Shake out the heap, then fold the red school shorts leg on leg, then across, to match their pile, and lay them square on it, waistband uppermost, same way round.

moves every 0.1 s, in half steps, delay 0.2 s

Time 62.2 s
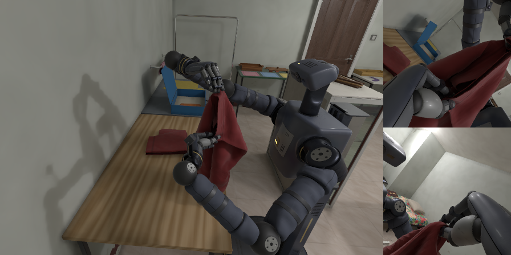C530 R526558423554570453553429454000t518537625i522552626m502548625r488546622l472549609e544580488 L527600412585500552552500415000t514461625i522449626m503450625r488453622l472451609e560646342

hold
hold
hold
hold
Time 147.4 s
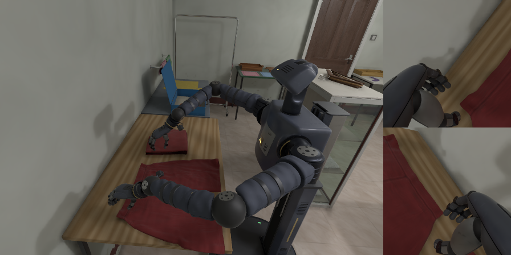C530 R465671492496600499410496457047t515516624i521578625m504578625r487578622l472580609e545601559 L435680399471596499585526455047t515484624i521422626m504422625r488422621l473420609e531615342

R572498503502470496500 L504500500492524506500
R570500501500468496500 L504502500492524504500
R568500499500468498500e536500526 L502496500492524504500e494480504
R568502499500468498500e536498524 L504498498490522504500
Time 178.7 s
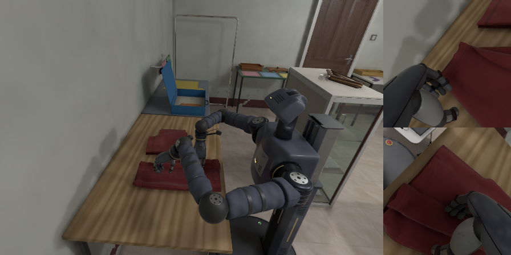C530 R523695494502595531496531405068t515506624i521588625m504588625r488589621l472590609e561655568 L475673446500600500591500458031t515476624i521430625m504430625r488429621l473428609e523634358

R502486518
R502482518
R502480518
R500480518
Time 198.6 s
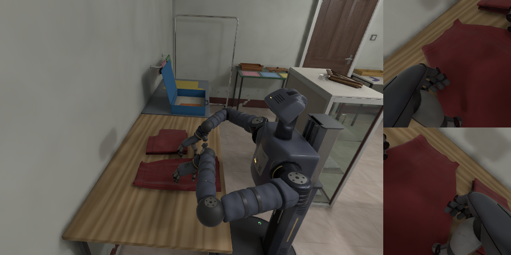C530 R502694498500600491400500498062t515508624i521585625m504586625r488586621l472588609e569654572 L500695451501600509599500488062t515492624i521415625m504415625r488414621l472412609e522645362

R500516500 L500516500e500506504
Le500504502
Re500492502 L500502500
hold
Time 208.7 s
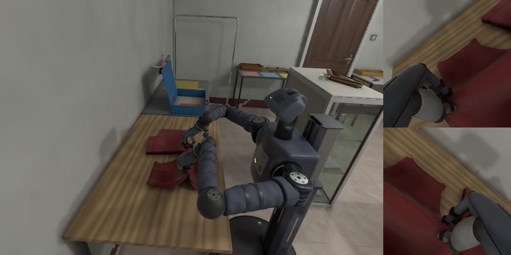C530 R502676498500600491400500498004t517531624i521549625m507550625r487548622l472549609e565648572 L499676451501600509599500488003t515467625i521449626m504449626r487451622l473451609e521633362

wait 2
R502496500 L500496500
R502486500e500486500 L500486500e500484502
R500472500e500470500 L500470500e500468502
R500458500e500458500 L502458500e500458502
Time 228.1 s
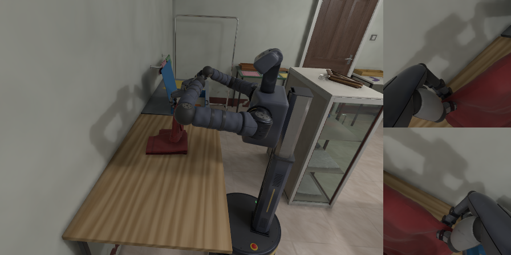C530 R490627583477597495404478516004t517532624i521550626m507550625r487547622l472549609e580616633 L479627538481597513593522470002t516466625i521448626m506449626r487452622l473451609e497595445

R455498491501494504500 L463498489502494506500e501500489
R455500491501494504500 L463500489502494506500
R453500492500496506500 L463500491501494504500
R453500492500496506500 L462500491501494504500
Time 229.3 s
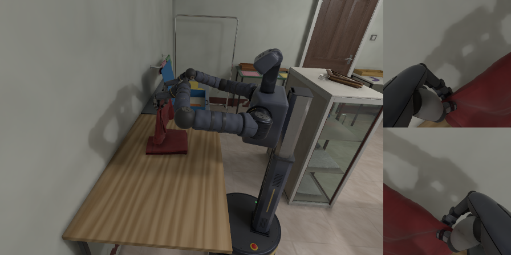C530 R459627578468595493405469503004t518532624i521550626m507550625r487547622l472549609e562618622 L454628532471595511593531482002t516466625i521448626m506448626r487452622l473451609e497597441

R453500492500494506500 L463500491502494506500
R454500494502494506500 L462500491501494504500
R453500492501494504500 L462500491501494504500
R455498491501494504500 L463500491502494506500
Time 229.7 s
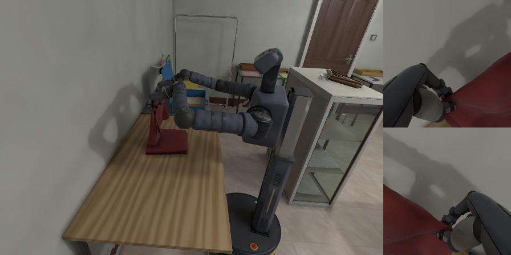C530 R449628576466594492406466500004t518532624i521550626m507550625r487547622l472549609e555618616 L446628530468594510593534486002t516466625i521448626m506448626r487452622l473451609e497598441

R455500491500496506500 L465500490500494506500
R453500492500496506500 L463500491499494504500
R453500492502494506500 L464500493501494504500
R454498494502494506500 L463500491501494504500
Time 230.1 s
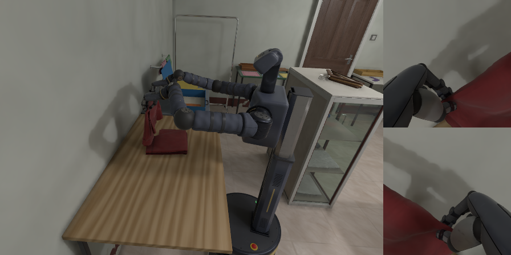C530 R438628574463593491407463496004t518532624i521550626m507550625r487547622l472549609e549617609 L437628528464593509592537490002t516466625i521448626m506448626r487452622l473451609e497599442

R455500491499494504500 L463498489502494506500
R455500491499494504500 L463500489502494506500e499498509
R453500492502494506500 L463500491499494504500
R453500492502496506500 L464498493499494504500
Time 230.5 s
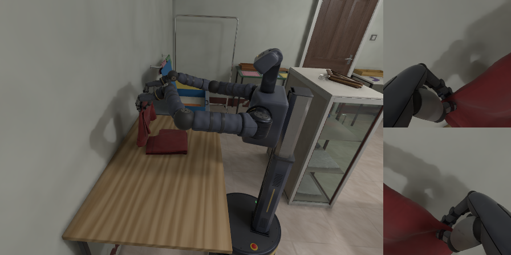C530 R427628573461591489409460491003t518532624i521550626m507550625r487547622l472549609e543616601 L428628526461592508592540495002t516466625i521448626m506448626r487452622l473451609e497600444

R458500492501496504500 L468500493501496504500
R465498494501496504500 L472500492501496504500
R475498495 L481498493501496504500
R487500498501498502500 L489498497
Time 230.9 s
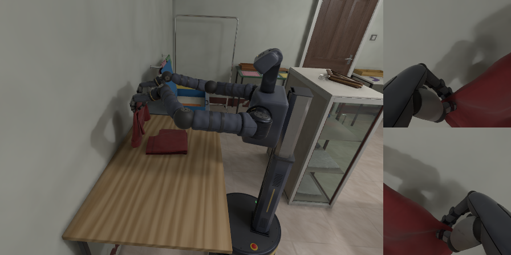C530 R419628571459590489410458488003t518532624i521550626m507550625r487547622l472549609e537612590 L421629525458591507591542497002t516466625i521448626m506448626r487452622l473451609e496600446

hold
hold
hold
hold
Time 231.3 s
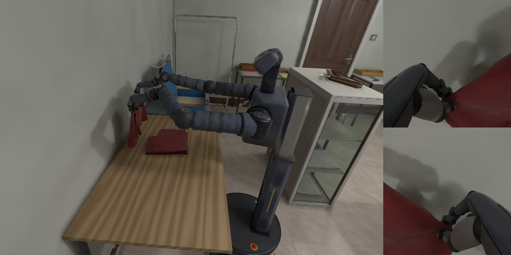C530 R417628571458590488411457487003t519532624i521550626m507550625r487547622l472549609e536611587 L420629524458590507590543498002t516466625i521448626m506448626r487452622l473451609e496601446

hold
hold
R500496500 L501496497
hold
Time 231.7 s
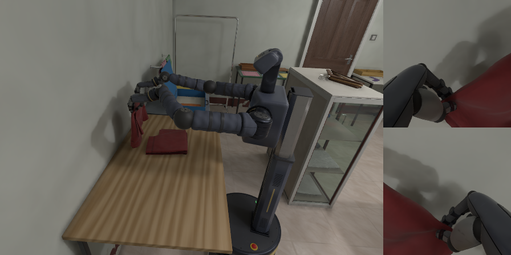C530 R417629571458590488411457487003t519532624i521550626m507550625r487547622l472549609e536611587 L420629524457590507590543498002t516466625i521448626m506448626r487452622l473451609e496601446

R501494497
hold
hold
L502498499
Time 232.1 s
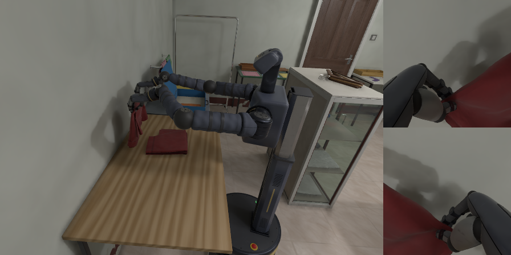C530 R417628571458590488411457487003t519532624i521550626m507550625r487547622l472549609e536611587 L420628524457590507590543498002t516466625i521448626m506448626r487452622l473451609e496601446

hold
hold
hold
hold
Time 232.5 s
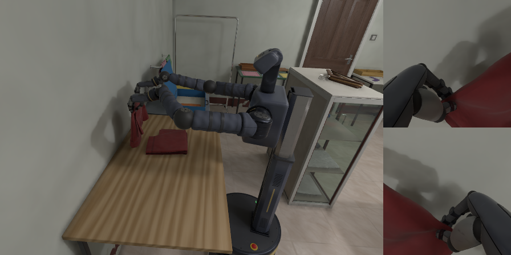C530 R417628571458590488411457487003t519532624i521550626m507550625r487547622l472549609e536611587 L420628524457590507590543498002t516466625i521448626m506448626r487452622l473451609e496601446

hold
hold
hold
hold
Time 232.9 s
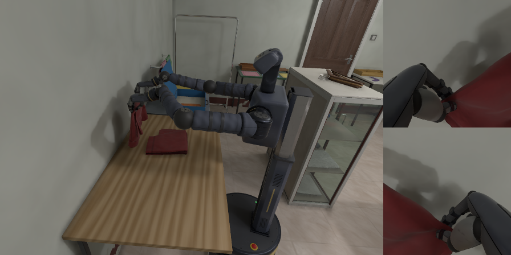C530 R417628571458590488411457487003t519532624i521550626m507550625r487547622l472549609e536611587 L420628524457590507590543498002t516466625i521448626m506448626r487452622l473451609e496601446

hold
hold
hold
hold
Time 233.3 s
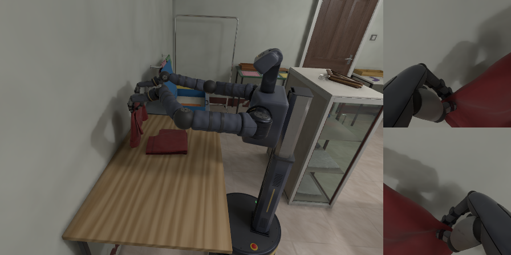C530 R417628571458590488411457487003t519532624i521550626m507550625r487547622l472549609e536611587 L420628524457590507590543498002t516466625i521448626m506448626r487452622l473451609e496601446

hold
hold
hold
hold
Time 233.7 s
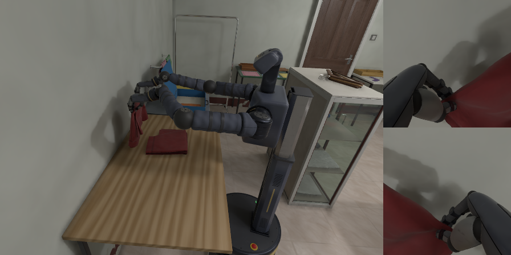C530 R417628571458590488411457487003t519532624i521550626m507550625r487547622l472549609e536611587 L420628524457590507590543498002t516466625i521448626m506448626r487452622l473451609e496601446

hold
hold
hold
hold
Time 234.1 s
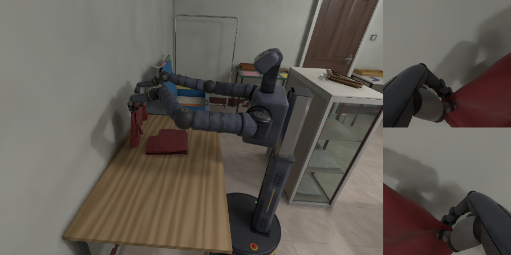C530 R417628571458590488411457487003t519532624i521550626m507550625r487547622l472549609e536611587 L420628524457590507590543498002t516466625i521448626m506448626r487452622l473451609e496601446

R502504499 L502502499
R503510501501500502500 L503508501
R505518503 L504518501499500503500
R508526504499500503500 L507526502
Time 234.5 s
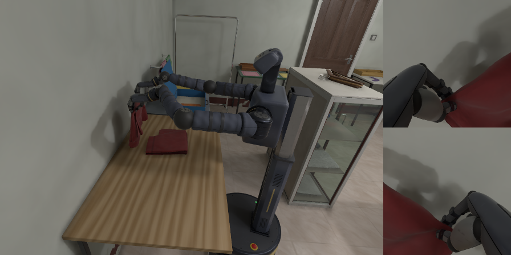C530 R417629571458590489411456487003t519532624i521550626m507550625r487547622l472549609e536612587 L420630524457590507590543498002t516466625i521448626m506448626r487452622l473451609e496601446

R509534503499500503500 L509534503499500503500
R511538503501500504500 L512536505e501512496
R515538501501500504500 L516536503501500504500e500512494
R518534503 L518532503
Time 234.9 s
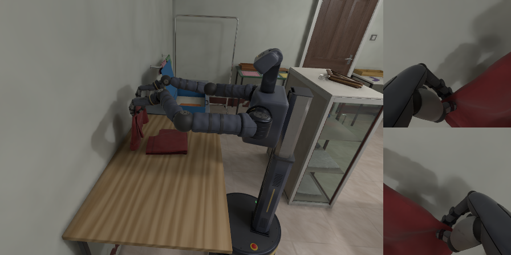C530 R418636572456589489412455487003t519532624i521550626m507550625r487547622l472549609e538618592 L421636525456590506590544498002t516466625i521448626m506448626r487452622l473451609e496604446

R520530504499500503500e520524529 L520532502499500503500
R522530503499500504500e523526533 L520530502499500504500
R526530502499500504500e525528532 L524528503
R528528502499500504500 L530528503499500504500
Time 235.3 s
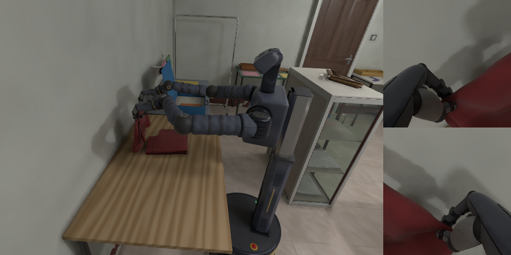C530 R422643572454588488413453487003t519532624i521550626m507550625r487547622l472549609e543624598 L425643525453588506588547498002t516466625i521448626m506448626r487452622l473451609e496608445

R532524502 L532526502
R535524504501500504500 L534526502499500504500
R535524504499500504500 L534524502
R534526502499500504500 L537524503499500504500
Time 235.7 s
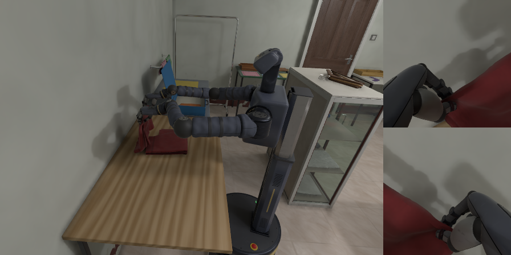C530 R430650573451587489414450487003t519532624i521550626m507550625r487547622l472549609e549630604 L432650526451587506587550498002t516466625i521448626m506448626r487452622l473451609e496611444

R534524502 L534526502e501512502
R532524502499500504500 L532526502499500504500e501512502
R532526502499500504500 L532524502e501512502
R532528502499500504500 L532526502499500504500e501512502
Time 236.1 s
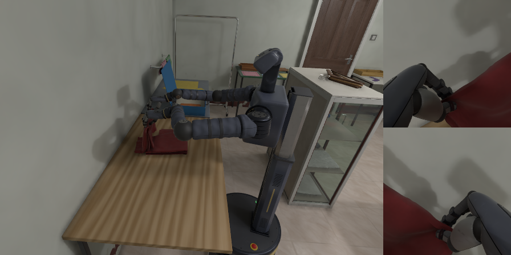C530 R437656573449585488416447488003t519532624i521550626m507550625r487547622l472549609e555637609 L440655527448585506585552498002t516466625i521448626m506448626r487452622l473451609e497614443

R533524504499500504500 L532524502
R532526502499500504500 L532526502501500504500
R532524502 L532526502499500504500
R532524502501500504500 L532526502499500504500
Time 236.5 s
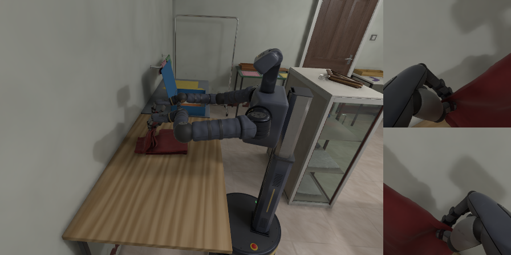C530 R442660574446583488417445488003t519532624i521550626m507550625r487547622l472549609e562643612 L445660527446584506584554498002t516465625i521448626m506448626r487452622l473451609e497618444

R532526502499500504500 L533524504499500504500
R534526502499498504500 L535524504499500504500
R533524504499500504500 L534524502499500504500
R532524502499500504500 L532524502499500504500e502512512
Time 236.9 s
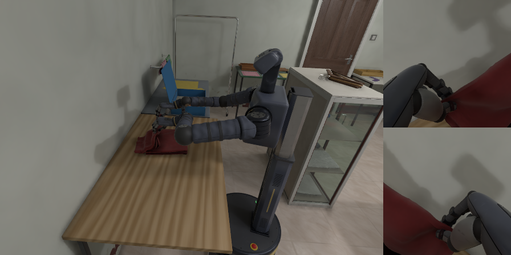C530 R449666574444582488419443488003t519532624i521550626m507550625r487547622l472549609e570649615 L452666528443582505582557497002t516465625i521448626m506448626r487452622l473451609e497622445

R532524502499500504500 L532524502499500504500
R534524502500500506500 L534524502499500504500
R534524502 L534524502499500504500
R534524502499500504500 L534522502500500506500
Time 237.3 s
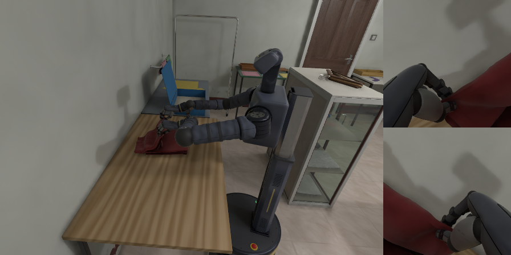C530 R456671575441580487421440488003t519532624i521550626m507550625r487547622l472549609e577655615 L459671528441580505580560497002t516465625i521448626m506448626r487452622l473451609e498625447

R533522504500500506500 L534522502
R535524504 L535524504499500504500
R535522504499500504500 L535524504500500506500e505516522
R534522502500500506500 L535522504500498506500
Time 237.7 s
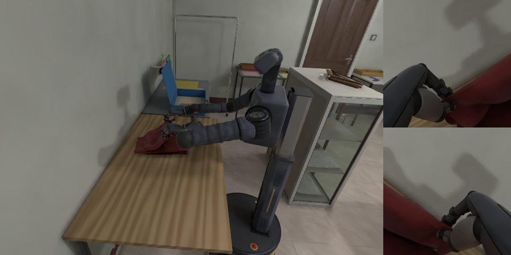C530 R464676576438578488423437488003t519532624i521550626m507550625r487547622l472549609e586660615 L467676529438578505578562497002t516465625i521448626m506448626r487452622l473451609e499630450

R534522502500500506500 L535522504499500504500
R534522502499500504500 L534522502499500504500
R532520502499500504500 L532520500499500504500
R528518502501500504500 L528516502499500504500
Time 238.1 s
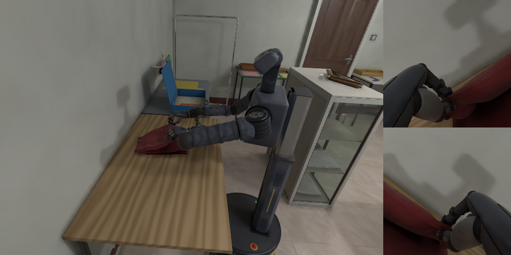C530 R472682576435575487426434489003t519532624i521550626m507550625r487547622l472549609e594665614 L475681529434575505575566497002t516465625i521448626m506448626r487452622l473451609e500635454

R520512502 L520510502
R511506501501500502500 L513508500501500502500
R504502501
L502500499
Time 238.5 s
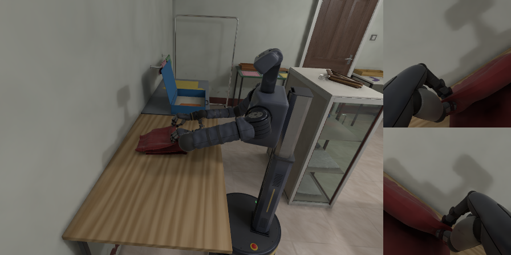C530 R475684577434574487427433488003t519532624i521550626m507550625r487547622l472549609e600667613 L478684530433574505574567497002t516465625i521448626m506448626r487451622l473451609e502638456

hold
hold
hold
R502498499
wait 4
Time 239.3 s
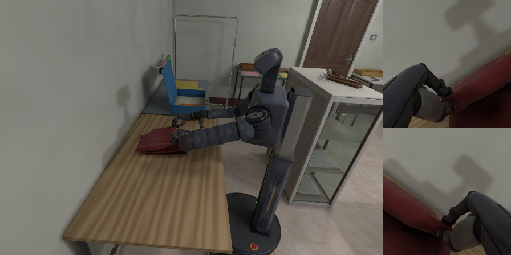C530 R475684576434574487427432488003t519532624i521550626m507550625r487547622l472549609e600668613 L478684530433574505574567497002t516465625i521448626m506448626r487451622l473451609e502638456

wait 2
R502500499 L504500499
L506502498500498500500
R505502496499498503500 L510504497
R506504494499496503500 L514504498500496500500
R509508495500494500500 L518506496501494502500
R509506495500494500500 L520506496501494502500e505508515
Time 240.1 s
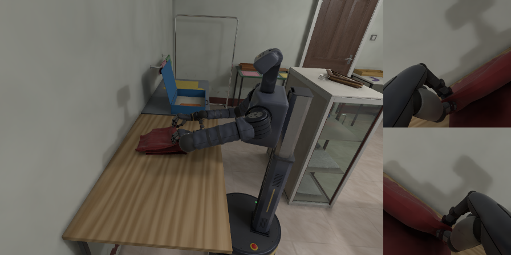C530 R476685576433573486428432488003t519532624i521550626m507550625r487547622l472549609e601668613 L480685529433574504574567498002t516465625i521448626m506448626r487451622l473451609e502639457

R511506496500494500500 L520508498501494502500
R513506496499494503500 L521506500
R512506498499494503500 L523508501500496500500e523550493
R512508498 L521508500500496500500e541580476
